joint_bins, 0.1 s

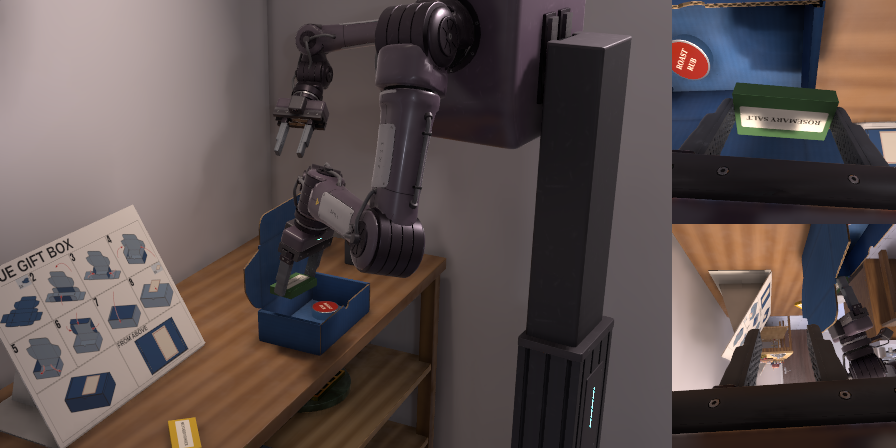R joints 75 25 -82 40 -83 40 -4, 575 -120 1100, -20 73 -65, -96 -27 -1, 40. L joints -8 24 -31 111 -20 -78 58, 384 119 927, 28 4 -96, -2 100 3, 84. Torso joints 927. Base. Camera -600 1415 1642, 53 -77 -35, -82 -57 0

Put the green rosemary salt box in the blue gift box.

128 128 129 129 128 127 129 93 135 126 118 121 136 128 134 189 128 128 128 128
